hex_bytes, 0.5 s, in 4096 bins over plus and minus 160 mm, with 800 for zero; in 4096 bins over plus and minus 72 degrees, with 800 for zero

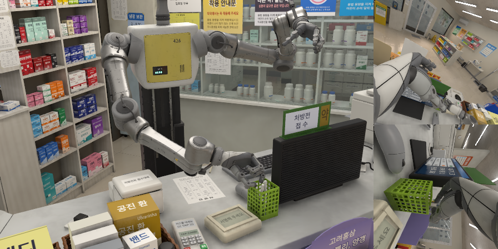R 216 605 1093, 55 52 -66, 82 -18 54, 5, tips 17 36 122, 18 66 124, 7 47 80, -11 43 71. L 420 199 1427, -60 44 -67, -76 -4 65, 104, tips 9 10 133, 25 -112 135, 7 -113 135, -11 -113 131. Camera 732, -1 34 94, 100 4 0

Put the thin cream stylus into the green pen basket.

82088D2FC83D88A89BE627F47CE8007F482B80280080080080080080080680B803800800800000800800800800800800800800800800800800
